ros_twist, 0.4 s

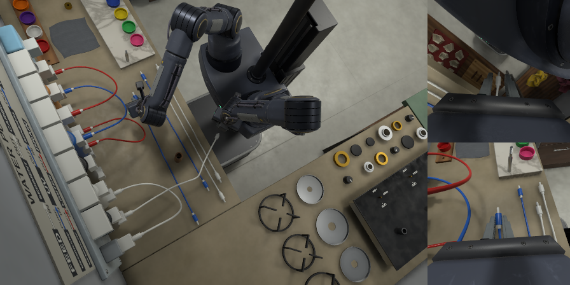R 497 -93 940, -1 -65 -76, -100 1 0, 13. L 220 138 881, -6 -4 -100, -57 82 0, 26. Base. Camera 661 384 2087, -29 -16 -94, -86 48 18

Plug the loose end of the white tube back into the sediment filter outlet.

right_twist: {linear: {x: 0.000, y: 0.000, z: 0.000}, angular: {x: 0.00, y: 0.00, z: 0.00}}
right_gripper: {position: 0.000}
left_twist: {linear: {x: 0.049, y: 0.036, z: -0.083}, angular: {x: 0.02, y: -0.03, z: 0.00}}
left_gripper: {position: 0.026}
cmd_vel: {linear: {x: 0.000, y: 0.000}, angular: {z: 0.000}}
